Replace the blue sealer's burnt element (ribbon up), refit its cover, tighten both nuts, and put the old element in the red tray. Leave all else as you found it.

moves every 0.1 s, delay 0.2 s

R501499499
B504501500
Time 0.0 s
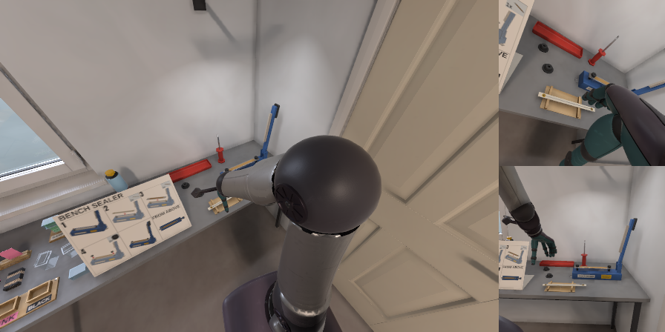C542 R474643355500600500470500595096t515488623i521606624m504606625r487607622l472604602e521531276

B515504500
B530509500
B544513500
B553515500
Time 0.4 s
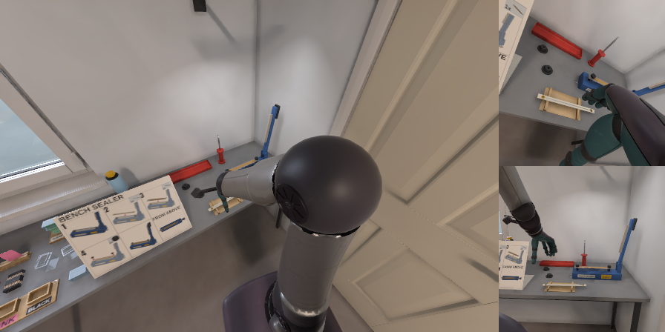C542 R474642356500600500470500595096t515488623i521606624m504606625r487607622l472604602e521531276

B557516499
R501500500 B556516499
B550514500
B540511500
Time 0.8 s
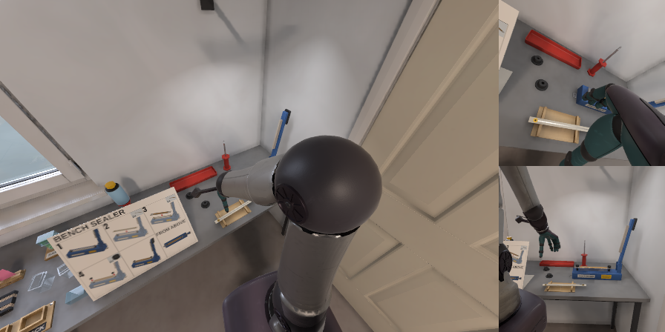C542 R474643355500600500470500595096t515488623i521606624m504606625r487607622l472604602e523530273

B526507500
B511503500
hold
hold
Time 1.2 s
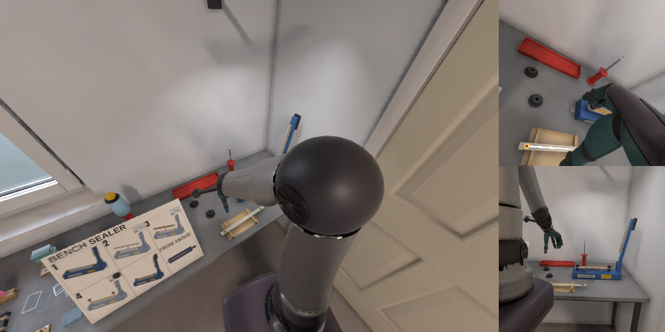C543 R475643354500600500470501595096t515488623i521606624m504606625r487607622l472604602e522530274

hold
hold
hold
hold
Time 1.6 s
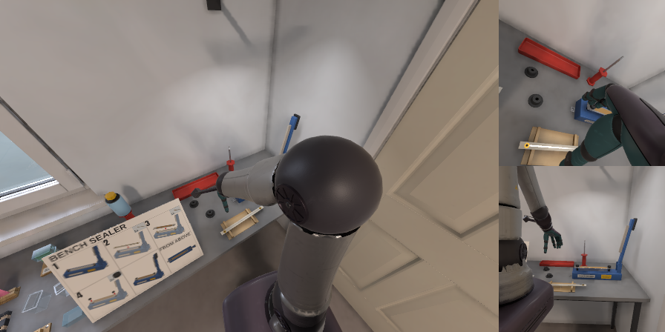C542 R474643355500600500470500595096t515488623i521606624m504606625r487607622l472604602e521530276

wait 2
Ri501500500r500492501l500499501
Ri502500500m501500500r500462496l502480507
Rm502500500r502437471l505448498
Ri502500500m502500500r502447450l507438471
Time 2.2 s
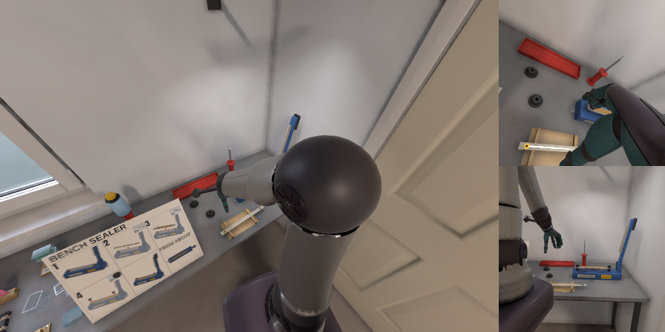C542 R474643355500600500470500595096t515488623i521606624m504606625r487605622l472604602e521531276

Rr502475452l505460452
Rl502487464
Rr501500492l500500483
Rr501500498
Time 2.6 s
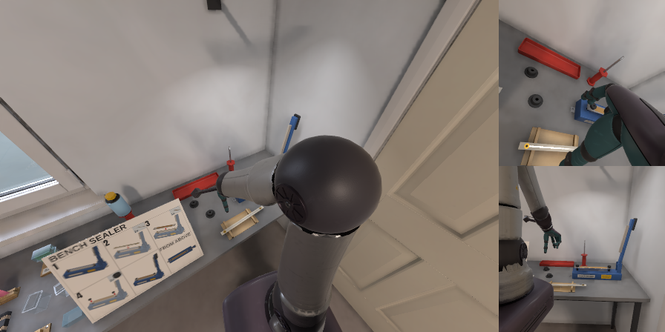C542 R474643355500600500470500595096t515488623i524605624m506606625r489540576l479538578e521531276

R503499506500502500500t500511501i500485501m500488500r500500498l501501497
R506499518500506500500t500512501
R511499534500512500500t500514501i500488500m500488500
R515499548500517500500t500512500i500489500m500488500
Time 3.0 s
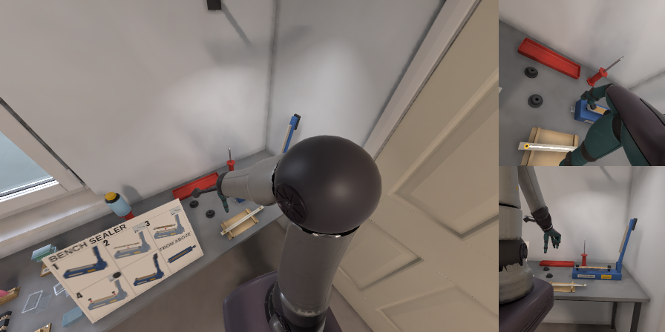C542 R474643355500600500471500596096t515490624i524601625m506603625r490540567l479539561e521531276

R518499558500520500500t500513500i500488500m500488500
R519498564501522500500t500512500i500488500m500488500
R520498566501523500500t500511500i500490500m500488500
R520498566501523500500t500510500i500495500m500490500
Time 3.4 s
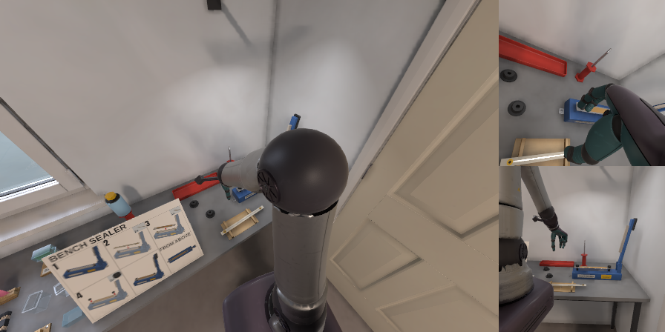C542 R478643369500600499487501599062t515508624i524583626m506586625r490540566l479539560e516532284

R519498562501522500500t500502500i500496500m500495500
R517498555501519500500t500503500m500497500
R514498544501515500500i500497499m500498499
R510498531501511500500t501512498i499493499m500493498r500500498l500500498
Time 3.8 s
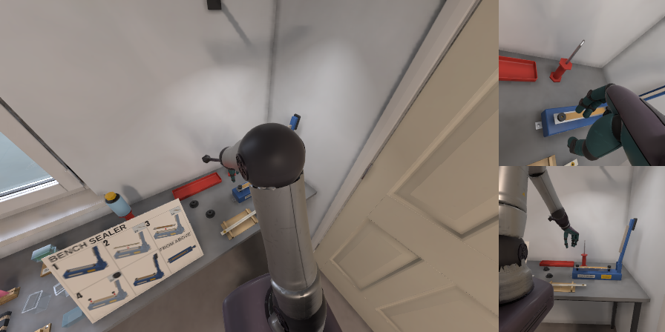C542 R484642391500600499513501599039t515519625i524574626m506574625r490540566l479539560e509538296

R507499519501507500500t500504499i500498499m500498499r501500500l500500499
Rt500499500i500502501m500502501r500500501
Rr500500501l500500501
Rm500502501
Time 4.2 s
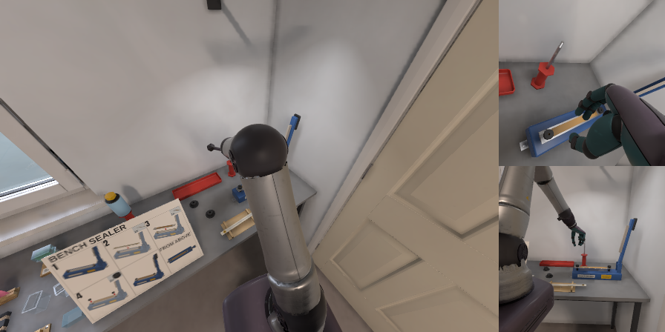C542 R487642403500600500527500596027t516526623i523568625m506569624r490540565l479539559e505543304

Ri500501500
hold
hold
hold
R502498499
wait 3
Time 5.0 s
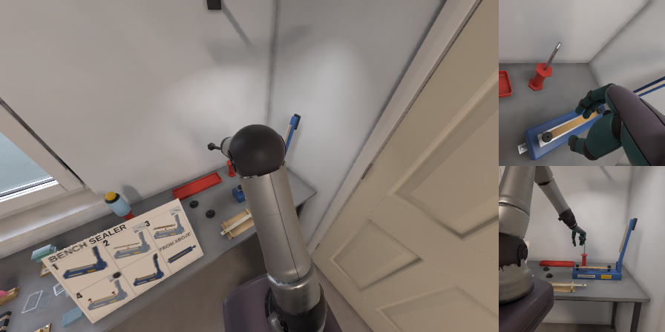C542 R488642404500600500528499596036t515522624i524572626m506572625r490540566l479539560e505543305

hold
R501501499
R501506499e503507501
R501515499e503516501
R502524499e502525502
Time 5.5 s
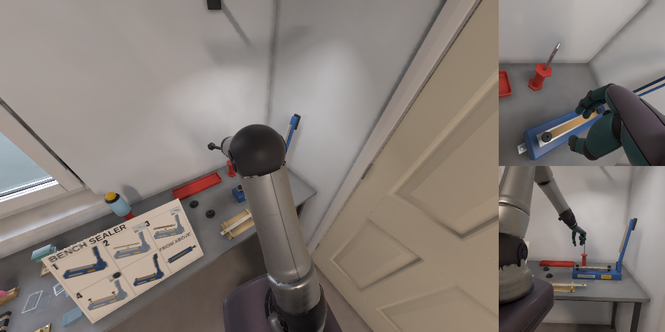C542 R488642404500600501528499596036t515522624i524572626m506572625r490540566l479539560e505543305

R501531499e499529502
R501532499e498530502
R501531499e498530502
R501529499e499529501
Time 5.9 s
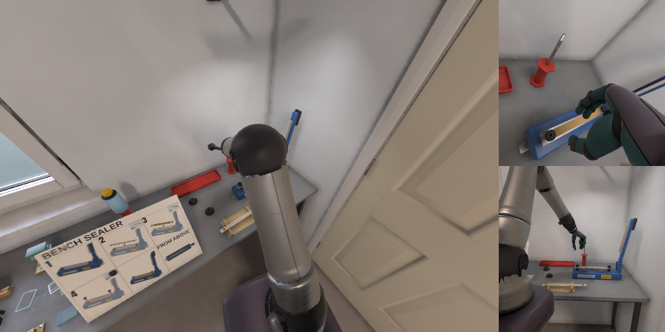C542 R488643404500600500528500596036t515522624i524572626m506572625r490540566l479539560e505542305

R501527499e500528501
R501527499e500528501
R501526499e500528501
R501522499e501527499
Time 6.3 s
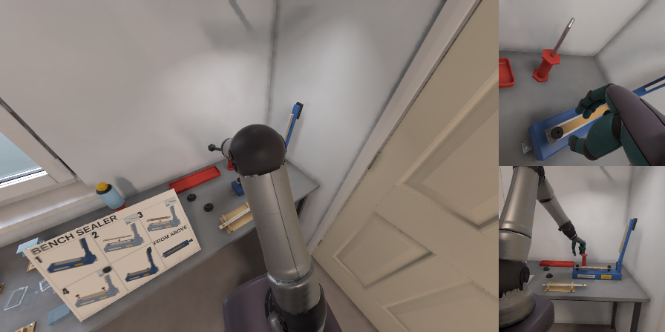C542 R488643404500600500528499596036t515522624i524572626m506572625r490540566l479539560e505542305

R501515500e502521498
hold
hold
hold
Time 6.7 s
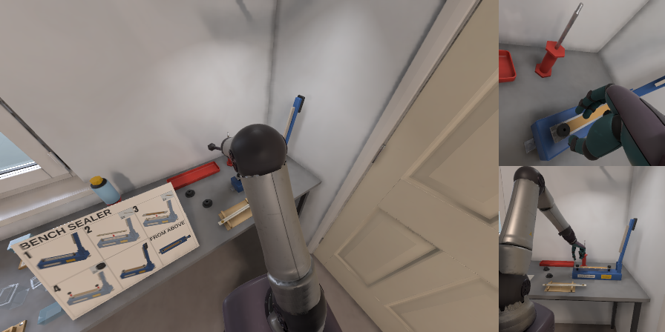C542 R488642404500600500528500596036t515522624i524572626m506572625r490540566l479539560e505542305

R501500499
hold
R501500499
R501502499
R500511499
R500521499
R499527499499500501500
